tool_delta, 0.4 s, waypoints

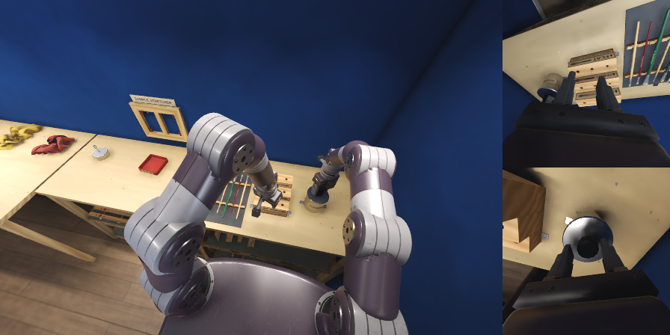R 320 746 484, -1 100 0, 94 1 33, 52. L 73 664 378, 15 97 19, -79 0 61, 40. Base. Head 12 50. Camera 1642, 0 77 64, 100 0 0

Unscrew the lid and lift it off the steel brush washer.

R500500517500500500500 L500500500 B500500500
